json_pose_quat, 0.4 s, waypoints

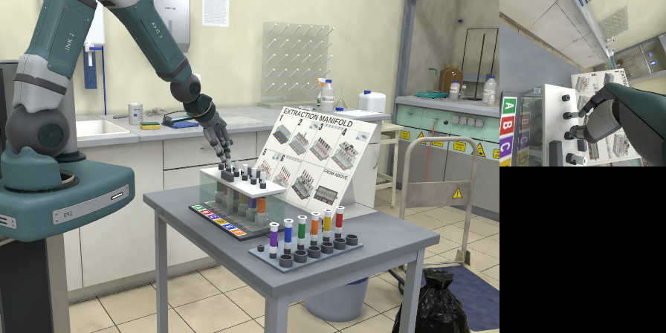R 207 482 168, 38 9 -92, -18 98 3, 11, tips 15 28 125, 15 64 125, 6 44 74. Base. Camera 827 -632 464, -43 87 -25, 89 45 3
{"arm": {"position": [0.207, 0.482, 0.168], "rotation": [0.195, -0.084, 0.977, 0.030], "gripper": 0.011, "thumb": [0.015, 0.028, 0.125], "index": [0.015, 0.064, 0.125], "middle": [0.006, 0.044, 0.074]}, "base": [0.000, 0.000, 0.000]}

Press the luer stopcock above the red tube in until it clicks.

{"arm": {"position": [0.208, 0.478, 0.169], "rotation": [0.191, -0.088, 0.978, 0.017], "gripper": 0.024, "thumb": [0.015, 0.022, 0.125], "index": [0.015, 0.078, 0.125], "middle": [0.006, 0.044, 0.073]}}
